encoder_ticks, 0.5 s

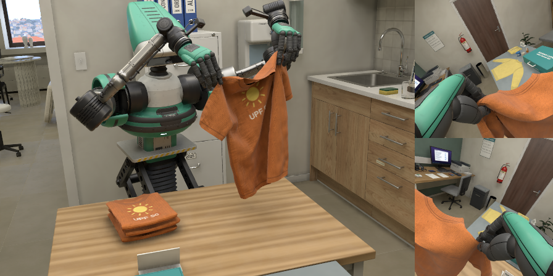R joints 100 29 -48 107 -121 98 -108, 508 -23 445, 23 36 -91, 97 -5 22, 0, tips 15 43 124, 22 52 126, 4 42 123, -13 47 122, -27 49 109. L joints 127 57 -77 96 94 -74 32, 538 190 486, 22 -25 -94, -93 24 -27, 0, tips 14 -40 124, 21 -50 126, 3 -47 125, -12 -47 122, -28 -49 110. Torso joints 229. Base. Camera 1564 -676 641, -83 48 -28, 51 86 -4
3189,2378,1503,3270,672,3164,820,0,15,43,124,22,52,126,4,42,123,-13,47,122,-27,49,109,3496,2701,1177,3135,3120,1204,2412,0,14,-40,124,21,-50,126,3,-47,125,-12,-47,122,-28,-49,110,229,0,0,2048

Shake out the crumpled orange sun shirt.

3291,2361,1465,3202,690,3217,744,0,20,74,107,18,30,116,5,38,120,-13,48,122,-27,50,109,3512,2698,1162,3168,3069,1173,2498,0,19,-74,106,19,-29,116,5,-37,120,-12,-48,122,-28,-49,110,228,0,0,2048
